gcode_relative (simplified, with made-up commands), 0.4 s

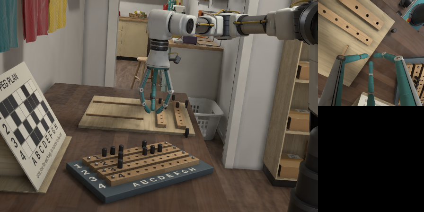R 501 -237 84, 0 1 -100, -12 99 0, 21, tips 0 -17 199, 14 8 200, -15 8 199. Base. Camera 471 1026 453, 1 -96 -27, -100 -3 9

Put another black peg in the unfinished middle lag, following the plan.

G91 G1 X-15.6 Y-95.9 Z-0.2 A0.0 B0.0 C0.0 S20.4
